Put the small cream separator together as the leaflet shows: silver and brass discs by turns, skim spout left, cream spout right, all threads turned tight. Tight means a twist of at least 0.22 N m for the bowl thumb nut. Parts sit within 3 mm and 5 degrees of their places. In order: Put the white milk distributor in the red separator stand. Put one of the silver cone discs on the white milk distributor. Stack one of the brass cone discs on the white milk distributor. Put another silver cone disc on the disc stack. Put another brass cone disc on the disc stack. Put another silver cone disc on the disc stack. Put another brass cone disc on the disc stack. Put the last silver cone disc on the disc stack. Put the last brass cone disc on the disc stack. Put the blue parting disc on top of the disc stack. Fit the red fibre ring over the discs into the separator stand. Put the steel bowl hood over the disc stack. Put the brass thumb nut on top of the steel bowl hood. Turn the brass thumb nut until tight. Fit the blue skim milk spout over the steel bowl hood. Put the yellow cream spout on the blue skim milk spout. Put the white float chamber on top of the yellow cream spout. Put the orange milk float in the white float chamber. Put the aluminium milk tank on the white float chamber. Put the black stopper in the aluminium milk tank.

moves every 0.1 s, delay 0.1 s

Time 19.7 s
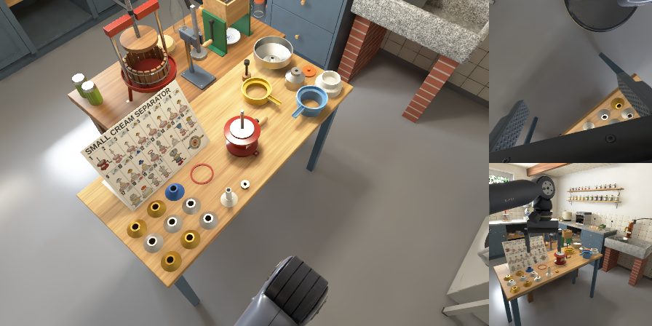C559 R517677270500600499406500467110e462634209

hold
B501498501
B502493503
B504487506
B507480510
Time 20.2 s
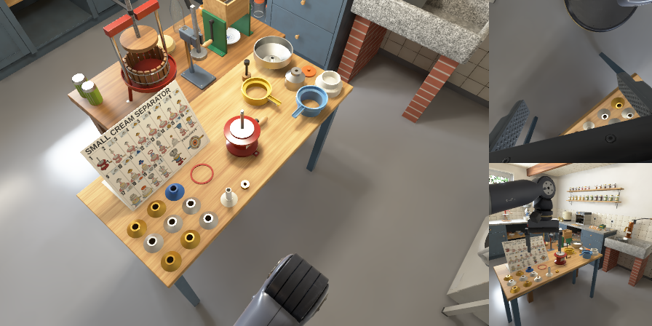C559 R517677271500600499406500466110e463634210

B509474513
B511468516
B513462519
B515457521
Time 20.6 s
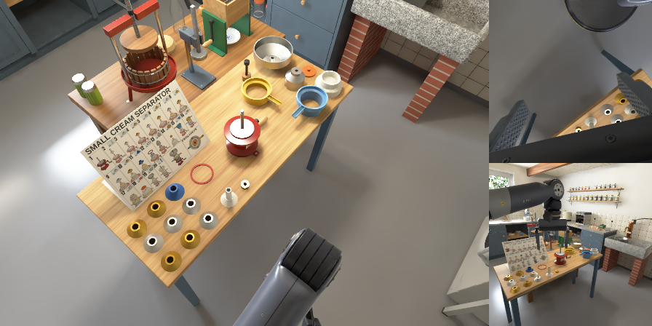C559 R523677280500600499407500463110e471634217

B517451524
B518447526
B519444527
B521440530
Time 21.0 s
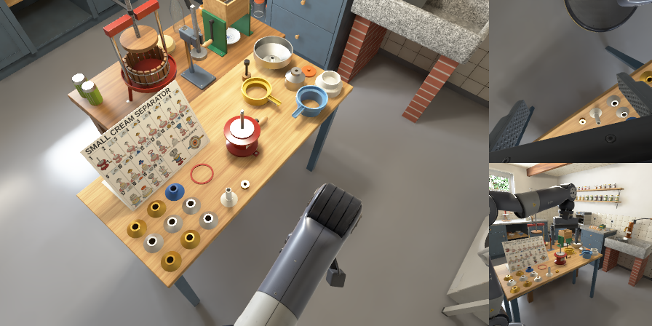C559 R535677301500600499410500456110e486634232

B523437532
B524435532
B524434532
B524434533
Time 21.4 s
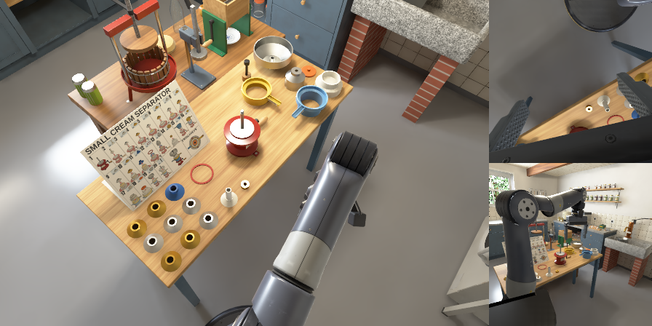C559 R547677327500600499415500447110e505634252

B524434533
B523434533
B523434532
B523435532
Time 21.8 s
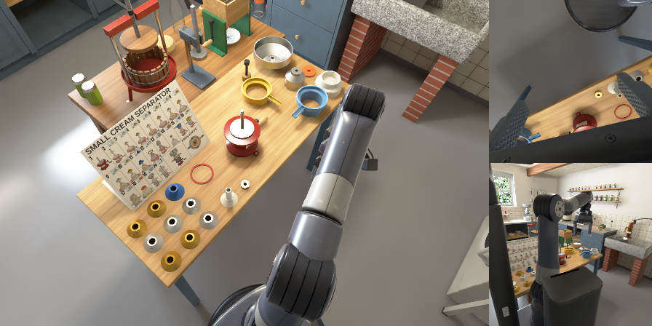C559 R555677351500600499420500440110e522634276

B522438531
B521441530
B519445527
B518449525
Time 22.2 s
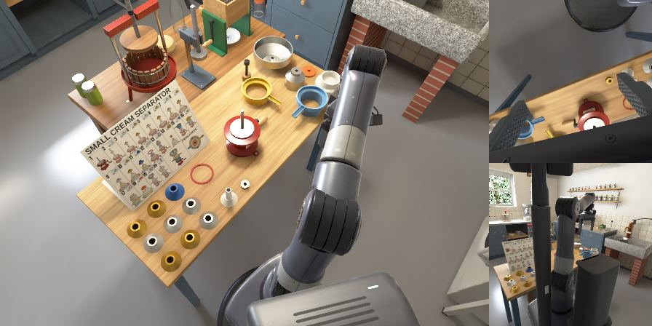C559 R562677382500600499427500432110e535634301

B516454523
B515458521
B513464518
B511469515
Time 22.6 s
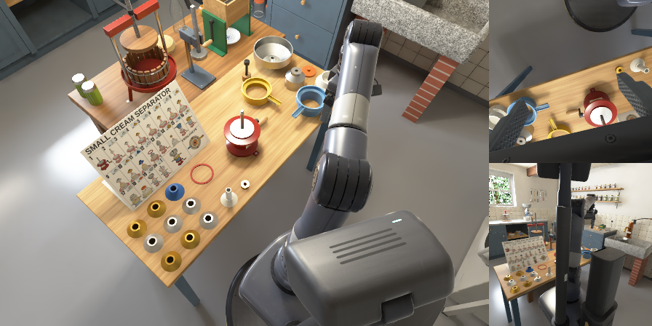C559 R565677401501600499432500427110e544634319

B508476512
B505482508
B503489505
B502495502
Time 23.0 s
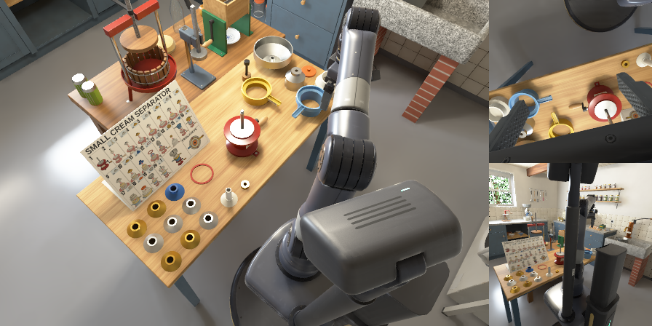C559 R566677411501600499434500425110e549634330

hold
hold
hold
hold
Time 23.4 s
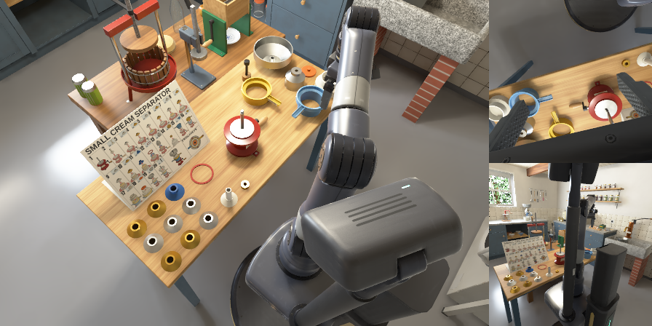C559 R566677412501600499434500425110e549634331

R490510496500500500460
R478520491500500500460
R469528487500500500460
R465533486500500500460
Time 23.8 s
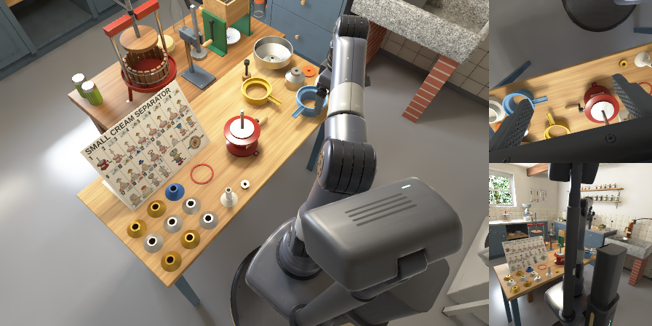C559 R560683409501600499434500425094e548634328

R463535485500500500460
R463535485500500501463
R463536485
R464535486
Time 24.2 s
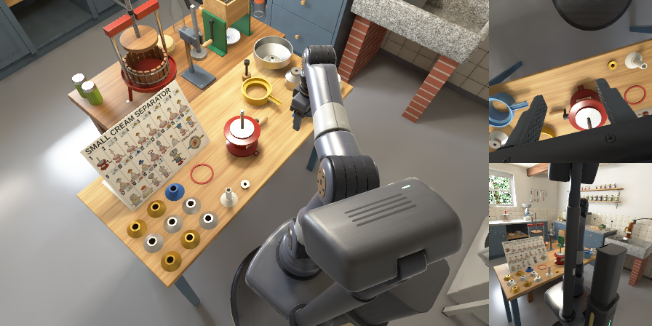C559 R544699403501600499434500424058e547634320

R463536485
R463535485
R464535486
R463536486
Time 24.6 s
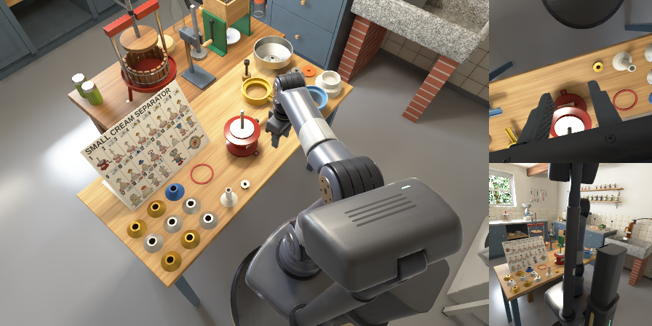C559 R528715396501600500435500424044e548634318

R463536485
R464535485500501501500
R463536485
R463536486
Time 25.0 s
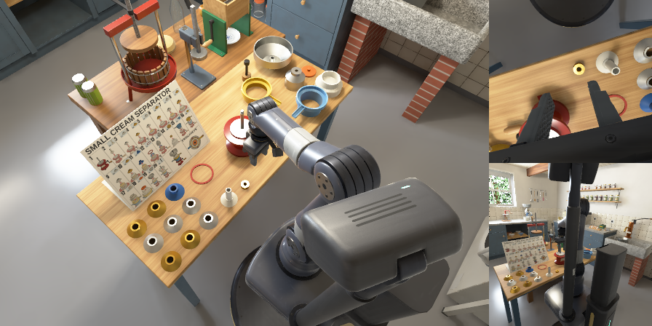C559 R514729390501600500434500425044e547634323

R463536486
R463536486
R465538486
R469540488
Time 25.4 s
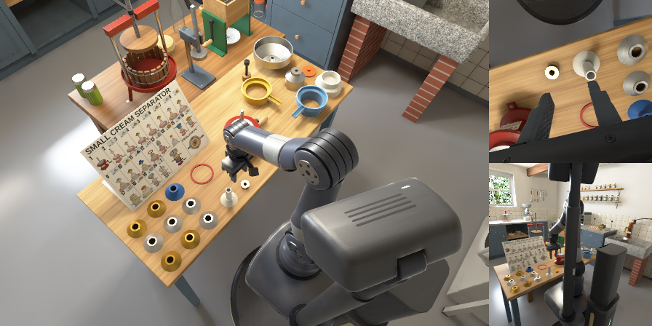C559 R495747383501600500434501425044e539635333

R479536493
R490530497
R497517499
R499505500
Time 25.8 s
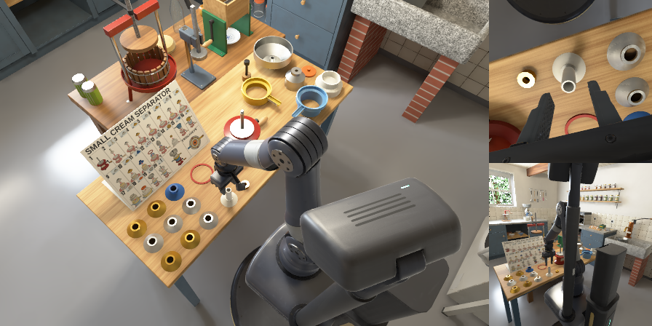C559 R488761380501600500434500425044e527638342

hold
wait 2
R501500500
R502505502
R502514504
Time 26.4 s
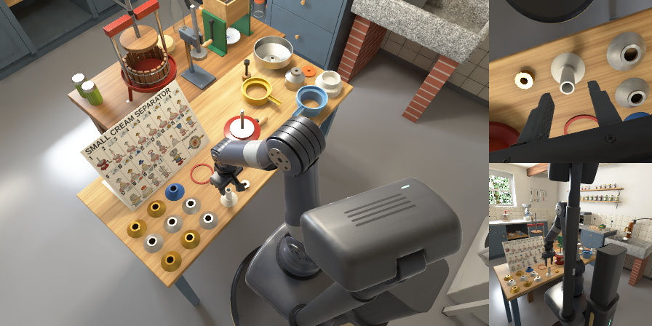C559 R487762380500600500434500425044e526639343

R502522504
R501526502
R501523501
R500515500
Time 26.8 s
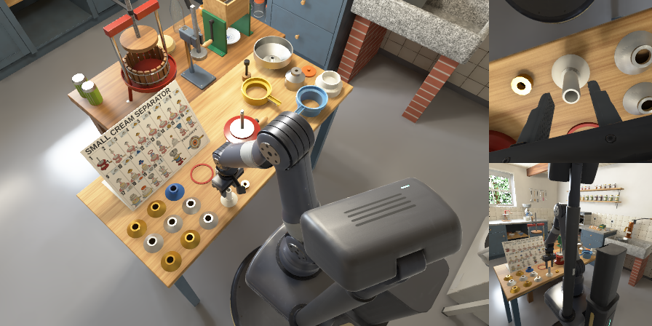C559 R488769381500600500434500425044e521642349

R500506500
R501502500
R501500500
hold
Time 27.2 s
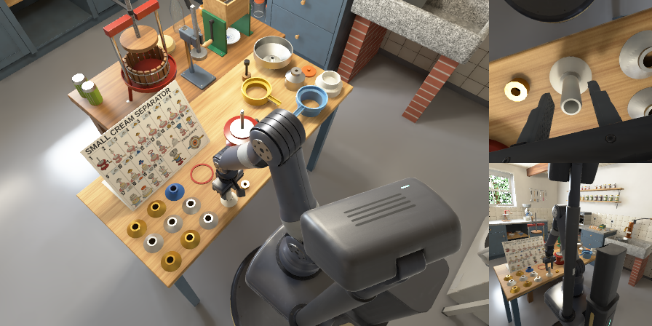C559 R488775382500600500434500425044e518644352

R500499500500500500466
hold
R501500500
hold
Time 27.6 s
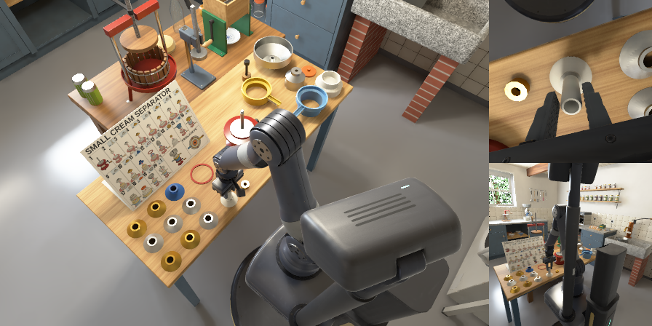C559 R488775382500600500434500425026e518644352

hold
hold
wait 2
R501486503
R501472508
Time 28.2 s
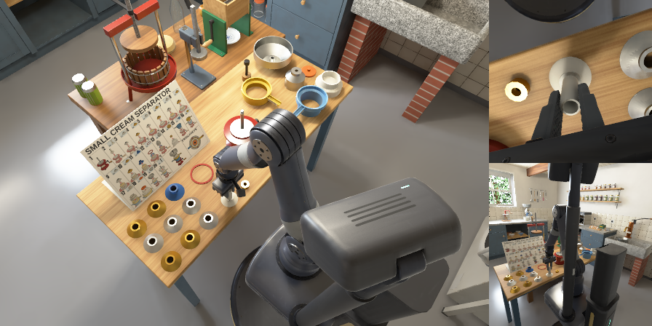C559 R488775382500600500434500425021e518644352

R502464518
R503461529
R503462535
R503464537
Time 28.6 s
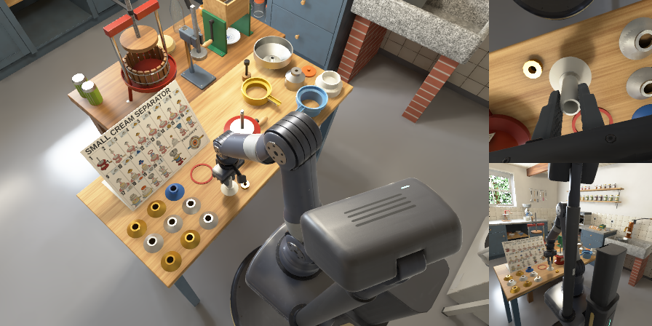C559 R489761389500600500434500425021e526640347

R504465537
R504465538
R504465537501500500500
R504465538
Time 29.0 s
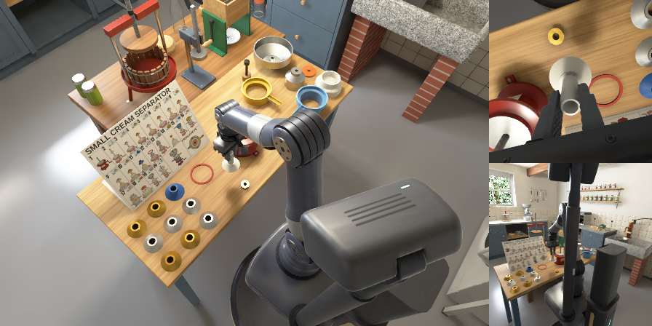C559 R490745406500600499434500425021e530639349

R503465538
R503465537
R504464537
R504465537
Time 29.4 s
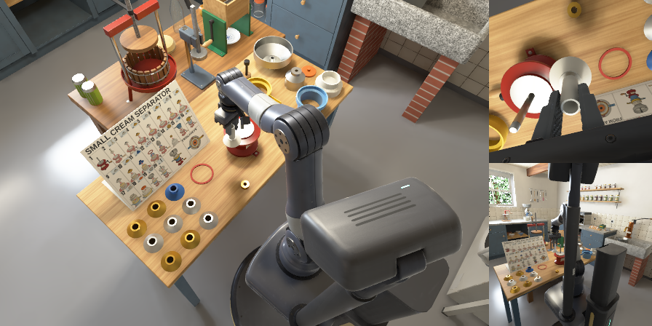C559 R491729422500600500434500425021e530641354

R503472530
R502478523
R501488512
hold
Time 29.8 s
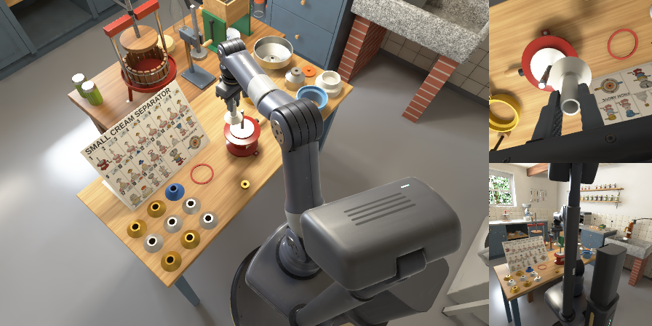C559 R492716436500600500434500425021e529644361

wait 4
R501499499
hold
hold
hold
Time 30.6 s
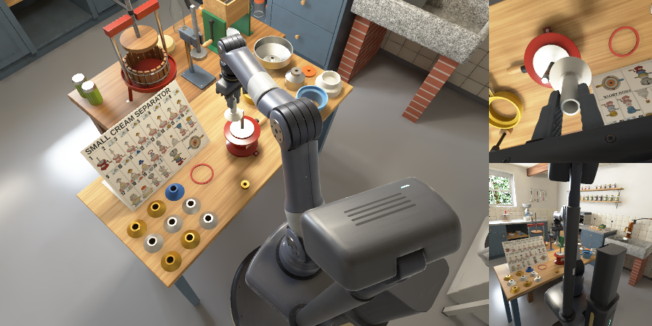C559 R493716437500600500434500425021e529645362

R508502507
R515504516
R518505520
R516506518
R510509512
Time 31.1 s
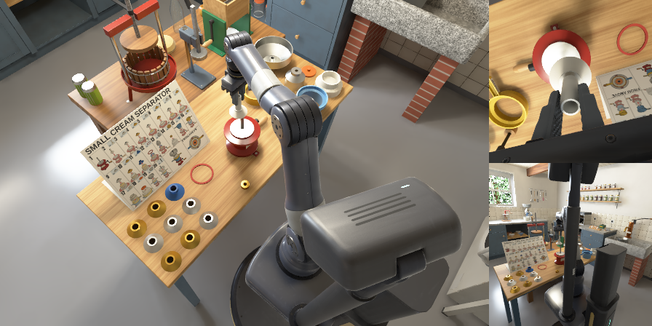C559 R498717442500600500434500425021e530646365

R505513505
R502517500
R501522499
R501531500
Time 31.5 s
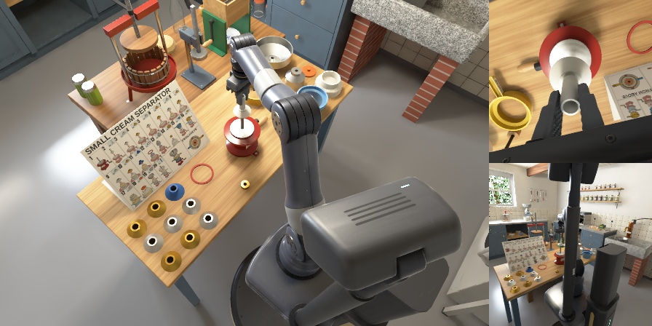C559 R500723446500600500434500425021e530648369

R501538500
R500539499
R501537499
R501527499
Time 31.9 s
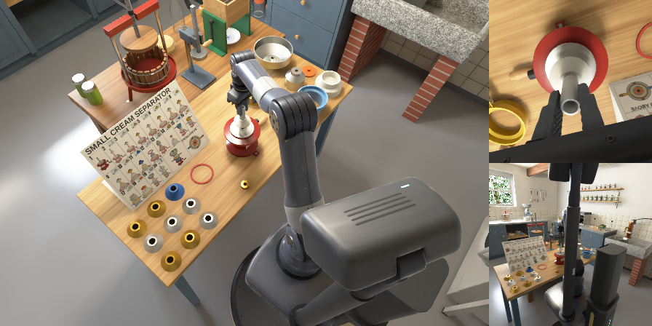C559 R500739446500600500434500425021e529651372

R501515499
R501506500
R501501499500500500515
hold
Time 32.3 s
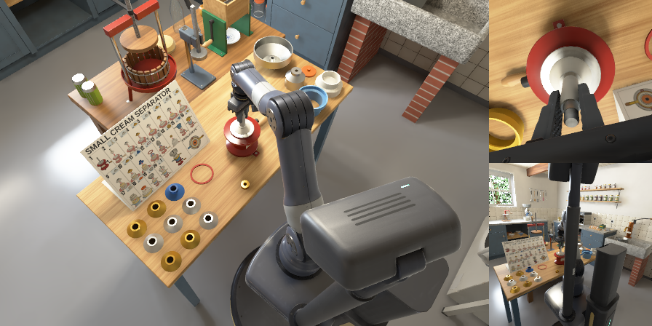C559 R500747446500600500434500425021e528652375

hold
R500499500
hold
hold
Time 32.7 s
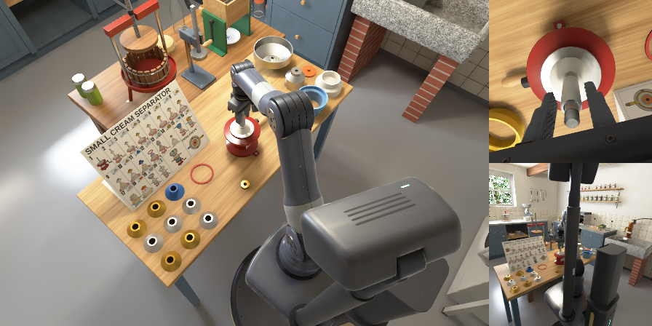C559 R500747446500600500434500425036e528652375

hold
R501483499
R500467498
R497461495
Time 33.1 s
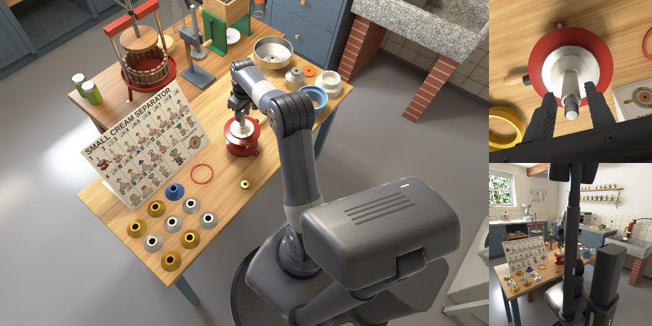C559 R500742446500600500434500425036e528652374

R493466489500500500518
R485480477
R478498465
R473510459
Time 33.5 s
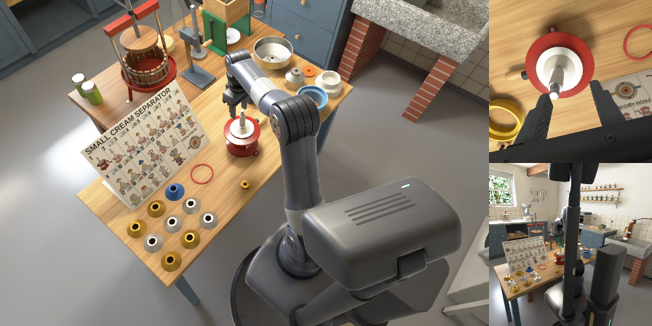C559 R497731440500600500434500425048e529647367

R472516457
R472518457
R472519456
R473519457
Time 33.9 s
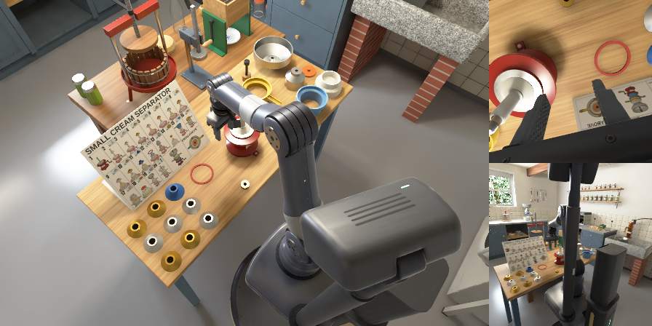C559 R483738420500600501434501425054e526643357

R471518456
R472518457
R472519456
R472519456
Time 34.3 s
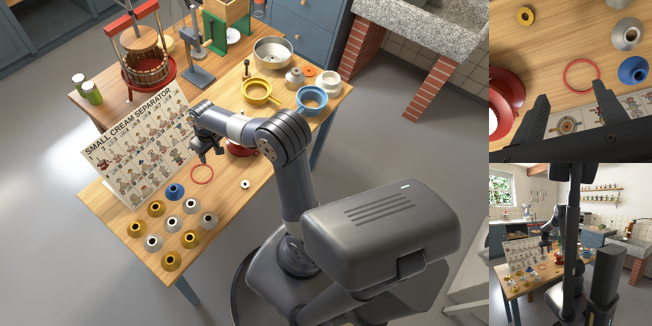C559 R470747401501600501434501425054e521642351

R473519457
R473523458
R475528462
R479537468
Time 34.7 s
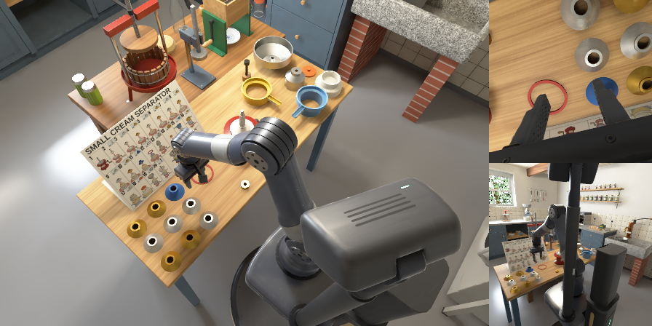C559 R459755384500600501434501425054e513644347

R485542477
R492540487
R498533495
R501518499
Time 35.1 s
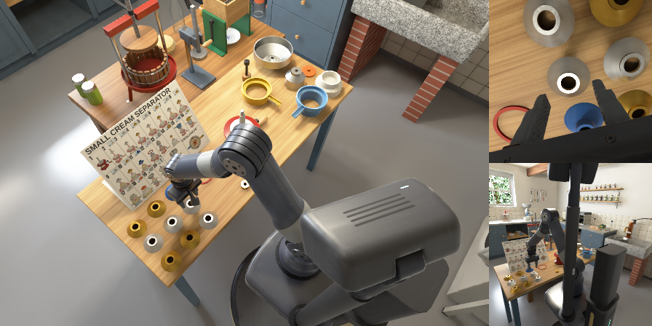C559 R452772374500600501434501425054e501650348

R501505500
hold
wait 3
R501499501
hold
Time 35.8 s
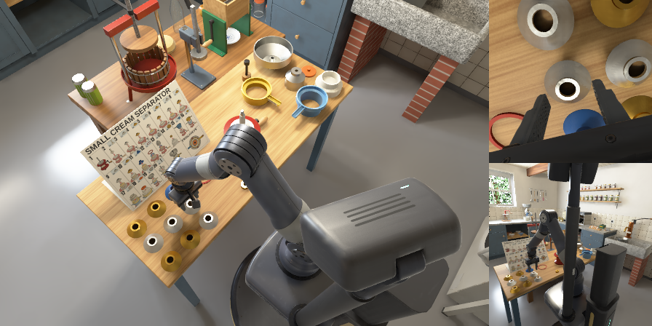C559 R452777373500600501434500425054e499653349

R501499501
hold
hold
R501509503
R501518506499500500500
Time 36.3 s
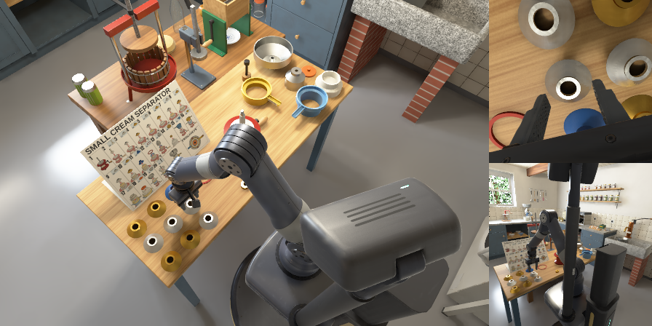C559 R452777374500600501434500425054e499652349

R501518504
R501511501
R501505500
R501501500
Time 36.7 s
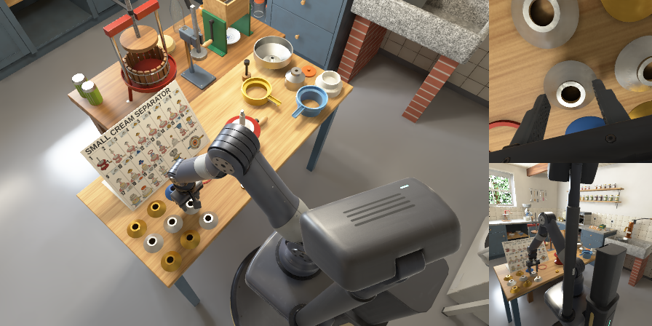C559 R452784375500600500434500425054e495656352

hold
R501499500500500500467
hold
hold
hold
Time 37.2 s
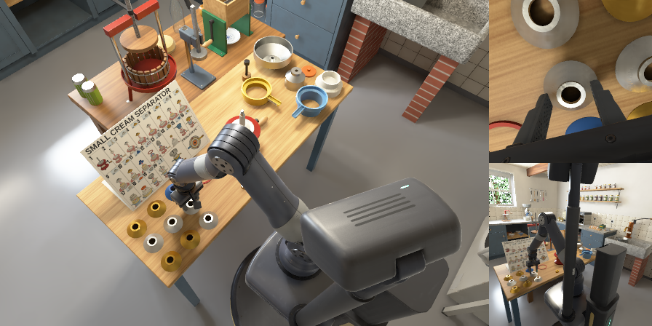C559 R452784375500600500434500425045e495657352

hold
hold
hold
hold
R502485501
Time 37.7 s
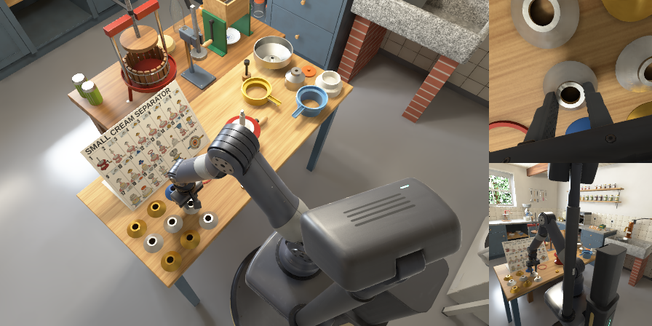C559 R452784375500600500434500425033e495657352

R503470503
R509460511
R514458520
R520461528
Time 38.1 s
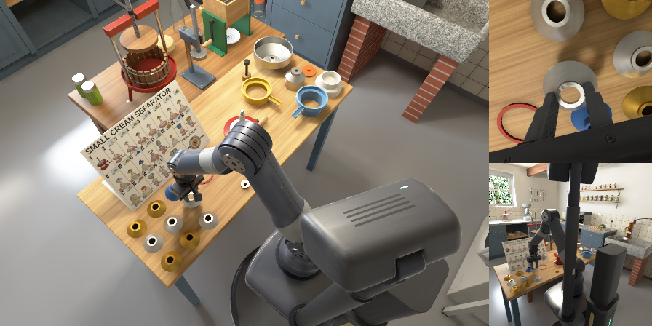C559 R454774377500600500434500425033e501651350

R523467533
R525471536
R525473537501500500500
R526473538
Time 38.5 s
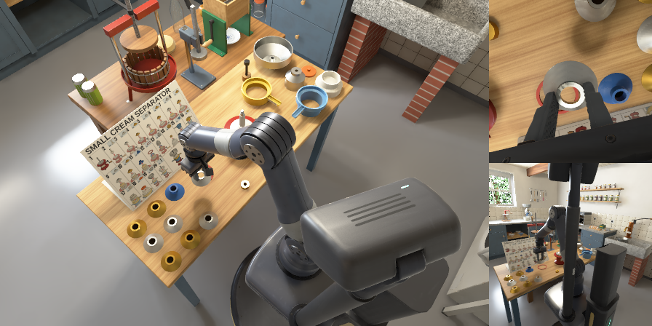C559 R463758391500600499434499425033e513645351

R526474537
R526474537
R525474537
R526473537
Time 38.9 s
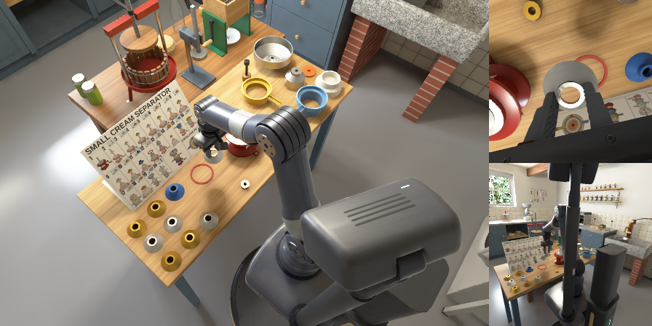C559 R476745410500600500434500425033e521643354

R526474537
R526474537
R526474537
R525474536
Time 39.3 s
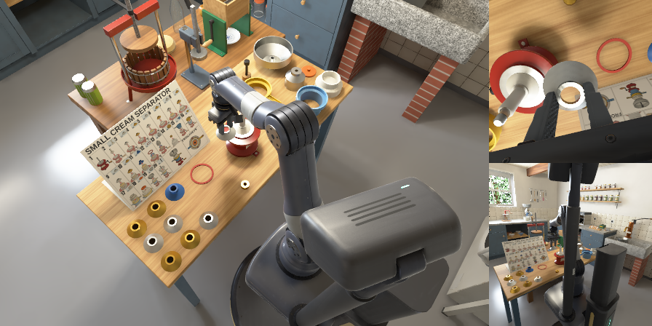C559 R486735424500600500434500425033e526644358

R525475537
R524479535
R521487530
R514500520
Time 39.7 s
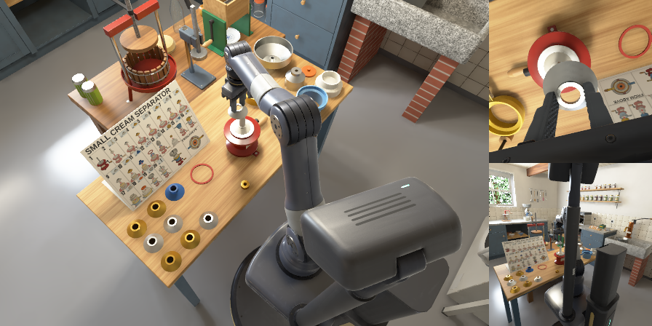C559 R497724442500600500434500425033e529646365

R508511510
R503510502
hold
hold
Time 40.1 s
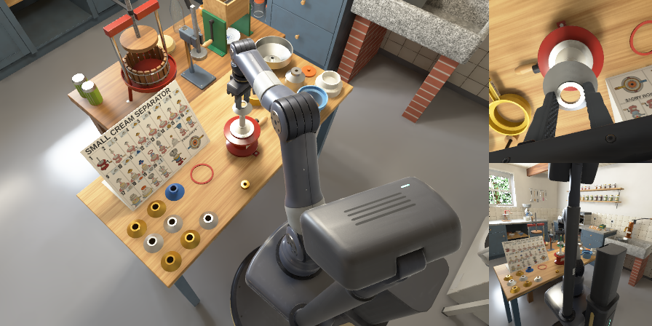C559 R500727446500600500434500425033e530649370

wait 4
R500500499
hold
R500499499
hold
hold
R500514499
R500528499
